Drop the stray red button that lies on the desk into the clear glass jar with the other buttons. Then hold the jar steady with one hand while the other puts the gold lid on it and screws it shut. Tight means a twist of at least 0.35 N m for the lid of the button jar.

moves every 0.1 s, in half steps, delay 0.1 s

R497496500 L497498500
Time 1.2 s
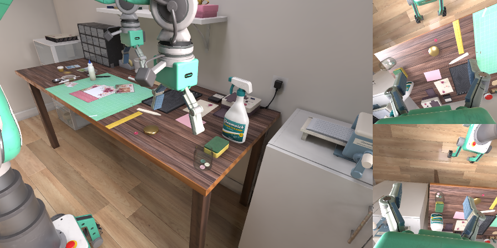C531 R496558349500600500432500574116e418469350 L454560449500600500432500574116e372483439

B501496500
B502487500
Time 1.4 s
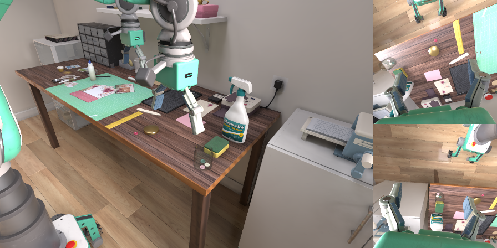C531 R496558349500600500432500574116e418469350 L454560449500600500432500574116e372484439

B504474500
B506461500
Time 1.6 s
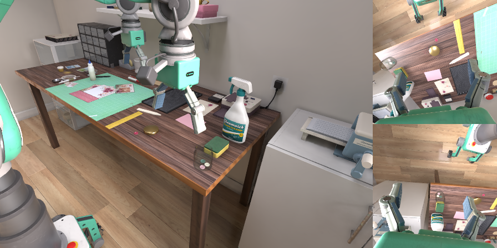C531 R498557348501600499432501574116e422469347 L456560448500600499432501574116e376484436

B508450500
B509443500
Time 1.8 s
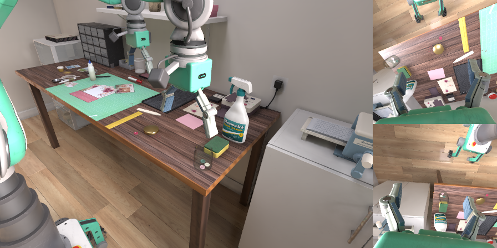C531 R504557343501600499432501574116e426469344 L462560443500600499432501574116e380484433

B509438500
B510437500
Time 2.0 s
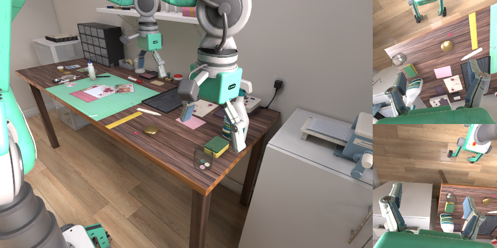C531 R519558331500600500432500574116e442469331 L477561431500600500432500574116e396484420

B510439500
B509443500
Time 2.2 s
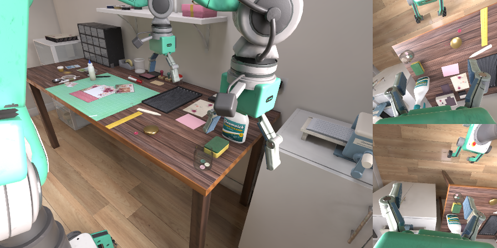C531 R527558324500600500432500574116e447469327 L485560424500600500432500574116e401484416

B508449500
B507458500
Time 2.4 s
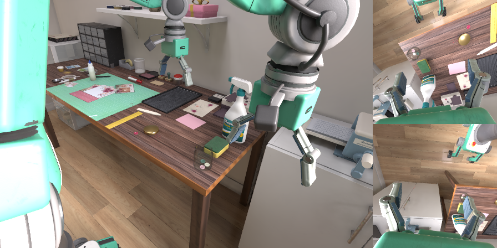C531 R539558315499600500432499574116e460469317 L497560415499600500432499574116e414484405

B505468500
L489496507 B503480500
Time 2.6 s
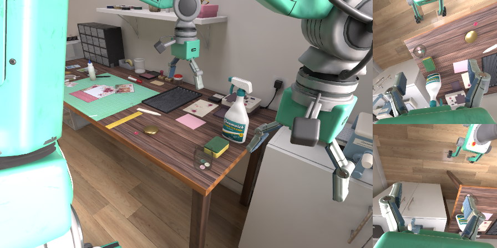C531 R545558310499600500432499574116e465469312 L503560410499600500432499574116e420483401

hold
hold
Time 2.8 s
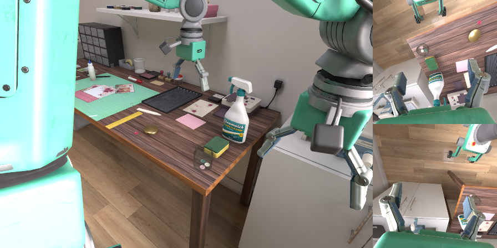C531 R547558308499600500432499574116e466469311 L504560408499600500432499574116e421483400

hold
hold
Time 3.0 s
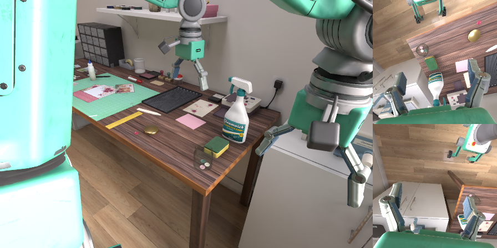C531 R545557310500600500432500574116e466469312 L503560410500600500432500574116e420483401

hold
hold
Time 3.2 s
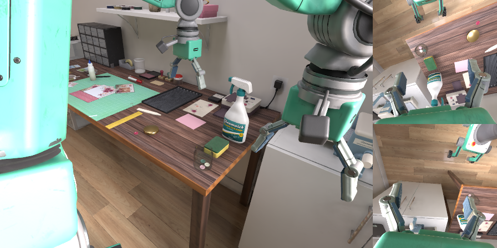C531 R545557311500600500432500574116e466469312 L502560411500600500432500574116e420483401

hold
hold
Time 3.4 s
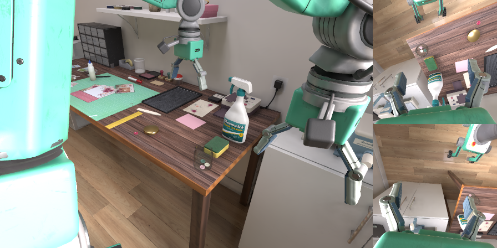C531 R546558309500600500432500574116e468469311 L503560409500600500432500574116e422484400

hold
hold
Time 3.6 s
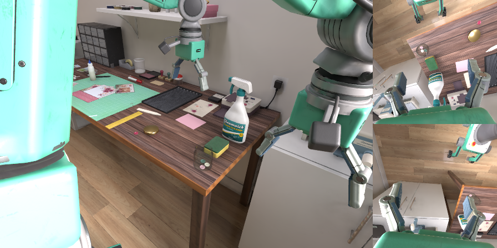C531 R546558309500600500432500574116e468469310 L504560409500600500432500574116e422484399

R494500511499508502485 L478508511499500502460 B500500500
R492506519499518502500 L460522524498500503460
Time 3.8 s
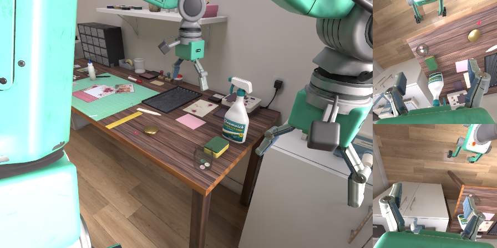C531 R546558309500600500433500574116e468469311 L503560409500600500432500574116e422484400

R489514533498526503500e509510520 L439538538493500505460
R488518541496534505500e515506510 L423548549491500508500
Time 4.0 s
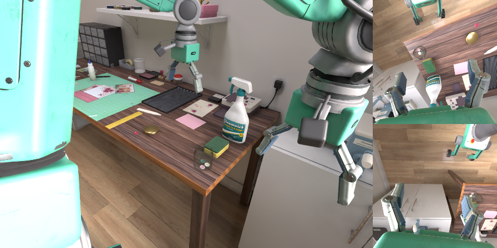C531 R545560313498600499441500581101e468470314 L497565414497600498432500574106e418482404

R487518546496538505500e520504503 L415554552491500508460
R488518544496538505500e523502500 L415554552493500509460
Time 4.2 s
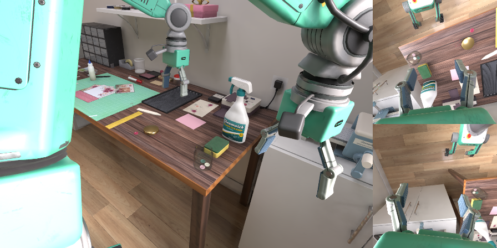C531 R544562318496600498453500588101e469471314 L488571420494600494432500574076e414481409

R488518544498538506500e526502500 L416552551491500511460
R489520545499538504500e527502498 L418552552491500511460
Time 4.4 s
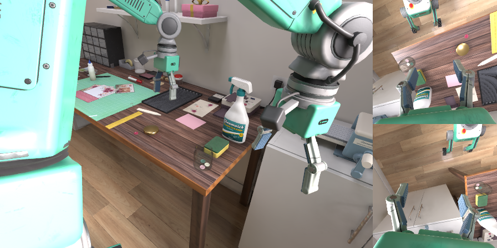C531 R543565323493600497466500594101e472471314 L479577425491599491432500574075e411482415

R489520545499538504500e528502497 L418554552490500510460
R488518544501538506500e531504497 L416556551490500510500
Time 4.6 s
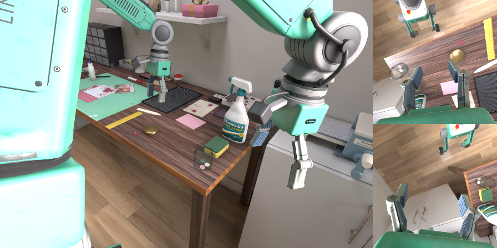C531 R543567327492600498476500597101e473471314 L473582429488599489433500574043e410482418

R486518543499538507500e532504495 L420558549491500511500
R488518541499538507500e529508505 L424564547490500513500
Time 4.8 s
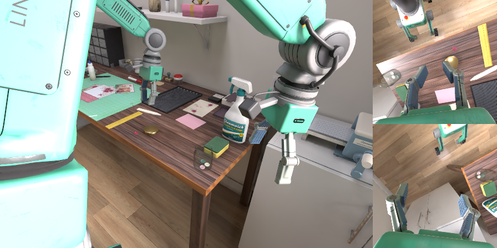C531 R541569333489599499494500600101e477471313 L462590436483597484432501574035e406485427

R489518542501538506500e528508507 L433574539490500513500
R489518545503538505500e524510512 L441584535490500513500
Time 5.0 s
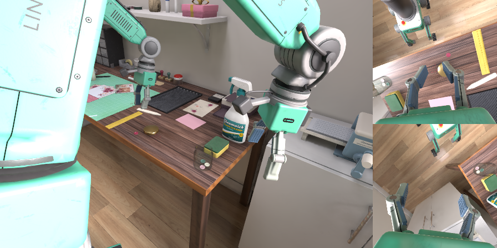C531 R540572337486599500508501600101e479472314 L455598441479596480432501574035e405490433

R489520542503538505500e520514516 L456594526491500511500
R489520542502538507500e524512512 L468596518491500511500
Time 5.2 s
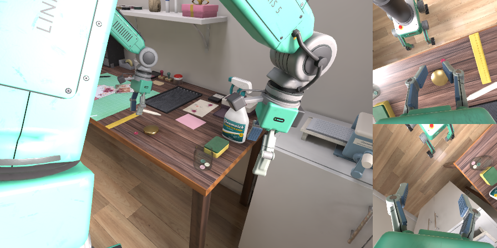C531 R539574342485599504522500598101e481473315 L450608444475594476432501574035e407496438

R489520545502536507500e522514515 L480586509491500511500
R491518544503536505500e521512512 L490568503494500508500
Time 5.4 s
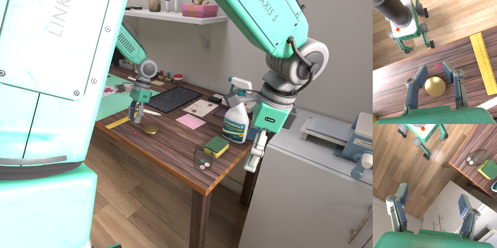C531 R538576347483598506535500594101e483474316 L447618446471592473432500574035e411504442

R490516535502532504500e522508505 L496548499498500503500
R492512527503526502500 L498530499
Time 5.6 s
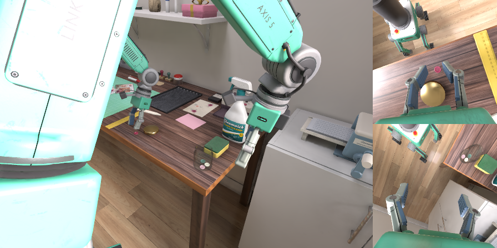C531 R537579352482598509547501588101e485475317 L447624446469591471432500573035e413508444

R495506519503518502500 L500514497500500500500
R497504513503512502500 L500506497
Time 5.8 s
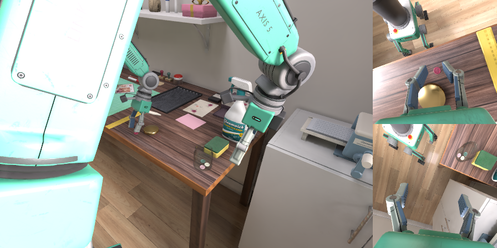C531 R537580354482598511553500585101e485476318 L447627446469591471432500574035e414510444

R498502506502508501500
hold
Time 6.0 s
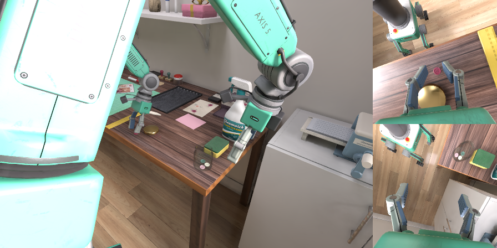C531 R537580355482598512555500583101e485476318 L447627446469591471432500574035e414510444

R498498499
hold
hold
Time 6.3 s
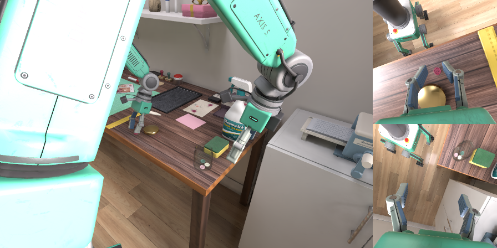C531 R537580355482598512556500583101e485476318 L447627446469591471432500574035e414510444

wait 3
R498494496 L498494496
hold
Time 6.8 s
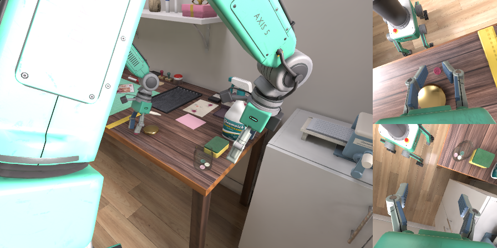C531 R537580355482598512556500583101e485476318 L447627446469591471432500574035e414510444

R498496496
hold
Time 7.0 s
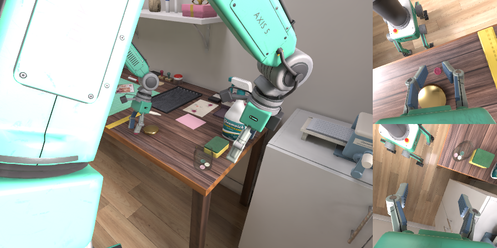C531 R536580355482598512556500583101e485476318 L447627445469591471432500573035e414510444

R500498497
L498500499
L499510502
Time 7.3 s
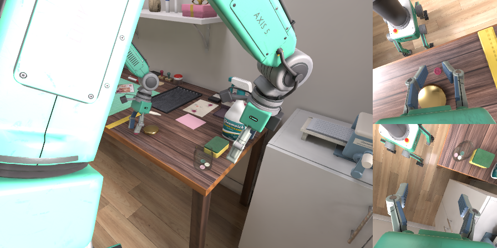C531 R537580355482598512556500583101e485476318 L447627446469591471432500573035e414510444

L499520504
L498522503
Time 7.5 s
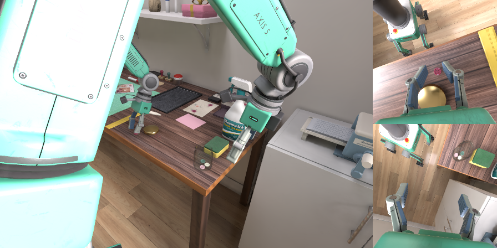C531 R537580355482598512556500583101e485476318 L447628446469591471432500573035e415512445

L498516499
hold
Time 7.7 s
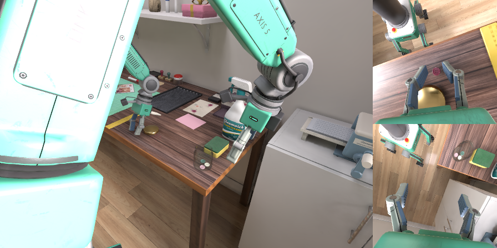C531 R537580355482598512556500583101e485476318 L447631446469591471432500573035e415513445

L500502497500500500490
L500502497500500500490
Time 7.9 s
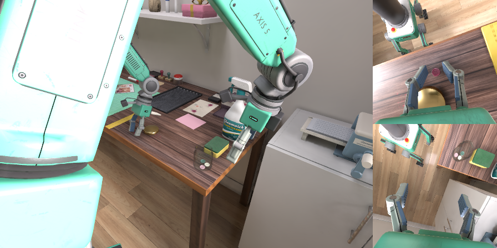C531 R536580355482598512556500583101e485476318 L447631446469591471432500573035e416513445

L500502497500500500490
hold
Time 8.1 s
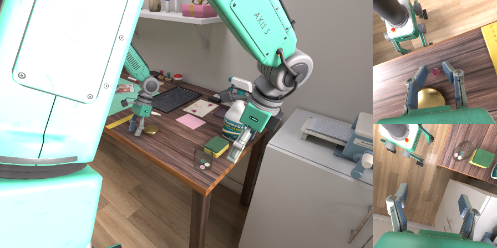C531 R536580355482598512556500583101e485476318 L447631446469591471432500573035e416513445

hold
L500502497500500500490
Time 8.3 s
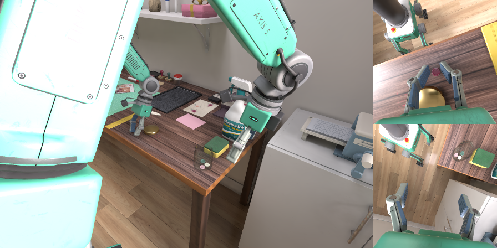C531 R536580355482598512556500583101e485476318 L447631446469591471432500573025e416514445

hold
hold
hold
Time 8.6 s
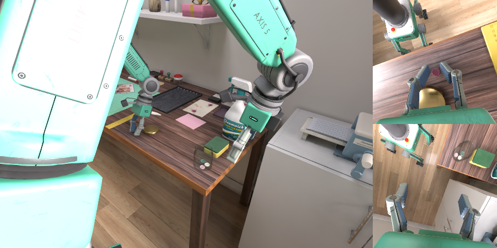C531 R536580355482598512556500583101e485476318 L447631446469591471432500573025e416514445

hold
hold
